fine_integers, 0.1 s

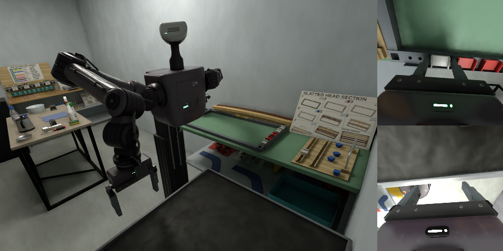R 386 -475 1043, 0 0 -100, 0 -100 0, 110. L -351 579 846, -1 0 -100, 0 -100 0, 57. Base. Camera 809 -625 1441, -69 60 -40, 69 72 -9
38574,-47531,104256,-31405,-6,18,11000,-35089,57905,84618,-31378,51,104,5715,0,0,0

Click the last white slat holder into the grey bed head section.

38564,-47533,104259,-31405,-6,0,11000,-34987,57899,85894,-31373,39,108,5715,-20,-4,2
